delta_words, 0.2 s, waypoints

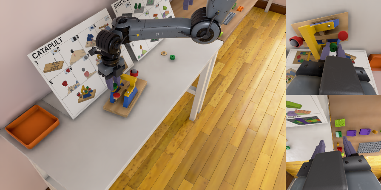R 262 644 1296, 0 100 0, 49 0 87, 60. L -115 683 686, 0 100 0, -70 0 -71, 25. Base. Camera 782, 0 73 68, 100 -1 0

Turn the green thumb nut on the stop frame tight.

R right 0 L down 1 cw 29 close 5
